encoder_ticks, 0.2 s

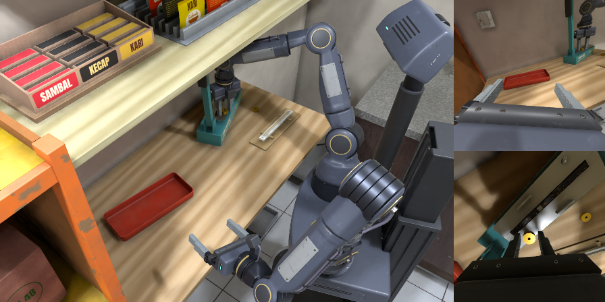R joints 13 26 19 83 -29 76 52, 499 -270 89, 0 0 -100, -63 -77 0, 36. L joints 41 -4 -14 133 76 76 20, 365 295 153, 81 -58 -13, -59 -76 -27, 110. Torso joints 433. Base. Camera 176 830 998, 20 -69 -70, -96 -28 0
2197,2340,2268,2998,1716,2911,2640,36,2520,2008,1886,3556,2915,2909,2273,110,433,0,0,2048

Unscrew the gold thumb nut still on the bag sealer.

2154,2334,2204,2997,1744,2902,2932,21,2520,2008,1886,3556,2915,2909,2273,110,433,0,0,2048
